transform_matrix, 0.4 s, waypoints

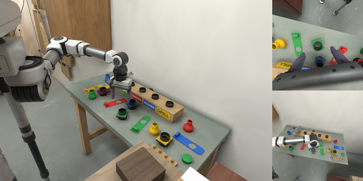R 621 97 145, 0 0 -100, -76 65 0, 84. Base. Camera 416 -662 640, 32 81 -49, 94 -35 3
matrix: -0.651 -0.759 -0.003 0.621 -0.759 0.651 -0.004 0.097 0.005 0.000 -1.000 0.145; gripper: 0.084
base: 0.000 0.000 0.000

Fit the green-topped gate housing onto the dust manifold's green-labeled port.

matrix: -0.539 -0.842 0.005 0.633 -0.842 0.539 -0.005 0.107 0.001 -0.007 -1.000 0.049; gripper: 0.080
